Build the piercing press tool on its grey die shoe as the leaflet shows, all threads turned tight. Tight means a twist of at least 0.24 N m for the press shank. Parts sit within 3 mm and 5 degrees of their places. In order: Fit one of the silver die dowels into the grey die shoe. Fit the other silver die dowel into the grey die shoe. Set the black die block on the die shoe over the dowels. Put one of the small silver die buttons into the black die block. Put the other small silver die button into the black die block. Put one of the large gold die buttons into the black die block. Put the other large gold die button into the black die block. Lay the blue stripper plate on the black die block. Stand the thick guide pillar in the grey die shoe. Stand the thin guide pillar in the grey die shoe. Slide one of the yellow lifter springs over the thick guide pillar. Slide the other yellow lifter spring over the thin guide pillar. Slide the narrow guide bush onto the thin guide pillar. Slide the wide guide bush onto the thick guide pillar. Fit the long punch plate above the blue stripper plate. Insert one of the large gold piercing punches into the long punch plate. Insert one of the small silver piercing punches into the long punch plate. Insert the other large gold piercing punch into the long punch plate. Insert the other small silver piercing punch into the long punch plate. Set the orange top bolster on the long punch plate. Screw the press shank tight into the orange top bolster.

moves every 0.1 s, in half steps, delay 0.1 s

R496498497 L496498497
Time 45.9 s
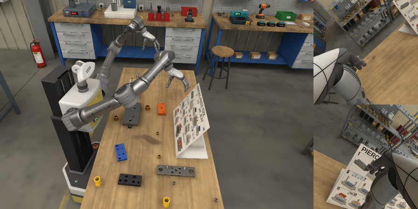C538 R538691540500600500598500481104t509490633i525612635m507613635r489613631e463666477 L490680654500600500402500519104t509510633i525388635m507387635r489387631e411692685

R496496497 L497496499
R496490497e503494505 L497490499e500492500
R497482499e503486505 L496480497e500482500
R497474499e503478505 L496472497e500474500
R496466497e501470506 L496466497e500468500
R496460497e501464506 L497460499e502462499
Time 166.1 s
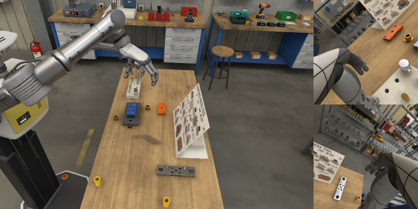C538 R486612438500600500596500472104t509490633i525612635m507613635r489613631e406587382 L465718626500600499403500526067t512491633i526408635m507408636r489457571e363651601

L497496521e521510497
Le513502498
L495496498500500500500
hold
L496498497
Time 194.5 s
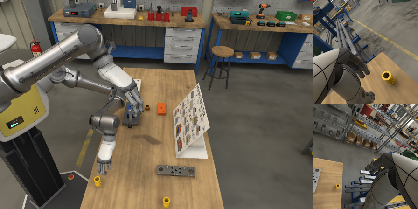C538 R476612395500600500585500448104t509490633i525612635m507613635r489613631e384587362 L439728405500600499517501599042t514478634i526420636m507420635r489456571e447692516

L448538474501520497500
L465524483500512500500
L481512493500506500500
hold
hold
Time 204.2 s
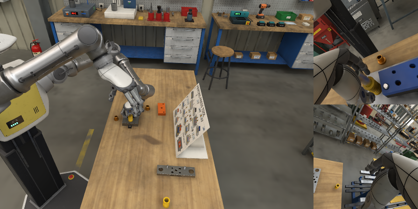C538 R476612395500600500585500448104t509490633i525612635m507613635r489613631e384587362 L462735517497600501597503524043t514479634i526420636m507420635r489456568e429647567

L500468491500496500500r500500503
L512462461500486500500
L526466430500474500500
L535478407499466498500
L539490401499464498500
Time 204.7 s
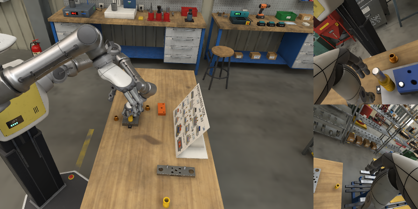C538 R476612394500600500585500448104t509490633i525612635m507613635r489613631e384587362 L467728504497600501592502540043t514479634i526420636m507420635r489456571e433648563

L539498401500464500500
L539502401501462497500
L538504399501462497500e536536454
L537502398499462498500e536538449
L537502398498462496500e533538449
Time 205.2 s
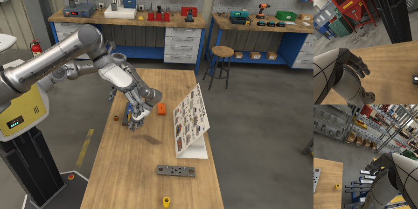C538 R476612395500600500585500448104t509490633i525612635m507613635r489613631e384587362 L478729477496600501573502568043t514479634i526420636m507420635r489456571e442659552

L538504399498462496500
L538504399498462496500
L538504399498462496500
L540502399500462496500
L540502399500462496500
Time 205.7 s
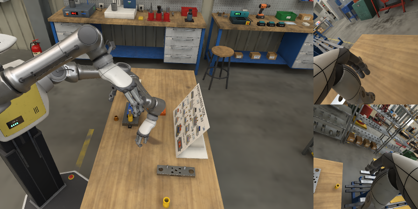C538 R476612395500600500585500448104t509490633i525612635m507613635r489613631e384587362 L489730450497600501545500589043t514479634i526420636m507420635r489456571e449668537

L538502399498462496500
L538504399498462496500
L538504399500462496500e524516426
L537502398500462496500
L539502397498462496500
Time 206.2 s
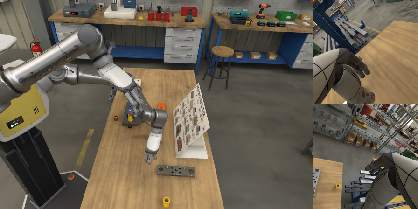C538 R476612395500600500585500448104t509490633i525612635m507613635r489613631e384587362 L500731424497600501512499599043t514479634i526420636m507420635r489456571e456673518

L538504399498462496500
L538504399500462496500
L538502399500462496500
L538502399499462494500
L538504399499462494500
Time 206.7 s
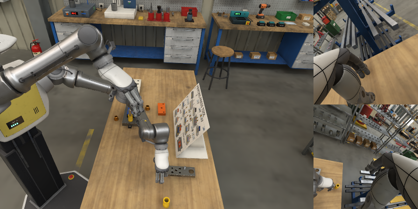C538 R476612394500600500585500448104t509490633i525612635m507613635r489613631e384587362 L510732399497600500481499598043t514479634i526420636m507420635r489456571e458676499

L537504402500462496500
L533504408500464496500
L524502431500474496500
L516500455500482496500
L506498480
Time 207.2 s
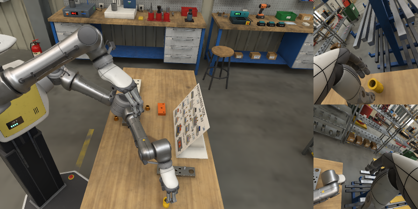C538 R476612394500600500585500448104t509490633i525612635m507613635r489613631e384587362 L519733376498600500453499588043t514479634i526420636m507420635r489456571e456676469

hold
hold
hold
L497498499499500498500
L497498499
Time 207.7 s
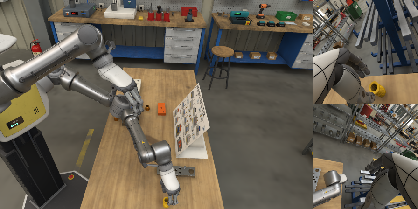C538 R476612395500600500585500448104t509490633i525612635m507613635r489613631e384587362 L520734375500600500452500588043t514479634i526420636m507420635r489456571e455676468

L496502502
L497512504
L497524504
L495534503
L494536501
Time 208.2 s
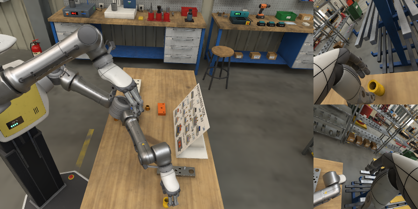C538 R476612395500600500585500448104t509490633i525612635m507613635r489613631e384587362 L520738376500600500452500588043t514479634i526420636m507420635r489456571e455677468

L496528500
L496514500501500497500
hold
hold
hold
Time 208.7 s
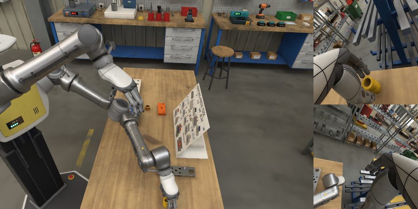C538 R476612395500600500585500448104t509490633i525612635m507613635r489613631e384587362 L520743376501600500452500588043t514479634i526420636m507420635r489456571e453680466

L496498500
Lt501495500i500505500m499504500
Lt501494500i500506500m499505500
Lt501494500i500506500m500505500
Lt501495500i500506500m500505500
Lt501495500i500506500m500505500
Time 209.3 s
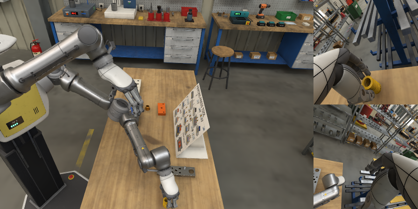C538 R476612394500600500585500448104t509490633i525612635m507613635r489613631e384587362 L520743376501600500452500588032t515474635i526426636m507424635r489456571e453680466

Lt501495500i500507500m500505500
Lt500500499i500501499m500505500
Lm500505500
Lt501496499i499505499m500500499
Lt501489498i499507499m500501499r500500499
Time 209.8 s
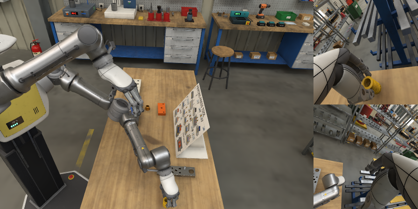C538 R476612394500600500585500448104t509490633i525612635m507613635r489613631e384587362 L520743376501600500452500588027t515473634i526429635m507431636r489456571e453680466

Lt502485497i499508498m500502498r500500497
Lt501486497i499508498m500504499
L496488502t501487497r500500497
L495472503500498500500t501488497r500500497
L490452520500492500500t501488497r500500497e515486535
